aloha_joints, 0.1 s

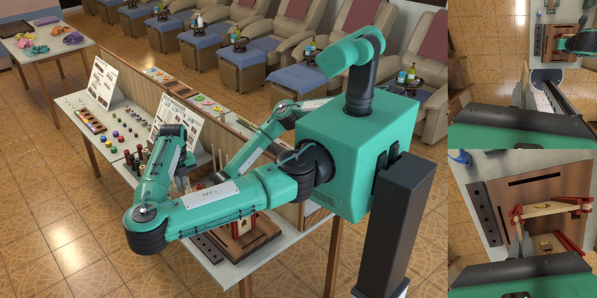R joints 71 -9 -122 63 -95 56 -95, 520 125 942, 0 0 -100, -10 -100 0, 5. L joints 93 75 -89 124 93 -92 32, 453 366 1311, 0 0 -100, -29 -96 1, 6. Torso joints 938. Base. Camera -432 914 2166, 63 -53 -57, -68 -73 -7
[1.618, 1.309, -1.556, 2.169, 1.617, -1.613, 0.566, 0.05, 1.243, -0.151, -2.138, 1.105, -1.660, 0.976, -1.666, 0.05, 0.938, 0.000, 0.000, 0.000]

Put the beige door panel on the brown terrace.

[1.619, 1.309, -1.556, 2.169, 1.617, -1.613, 0.566, 0.00, 1.242, -0.152, -2.137, 1.102, -1.658, 0.977, -1.668, 0.19, 0.938, 0.000, 0.000, 0.000]
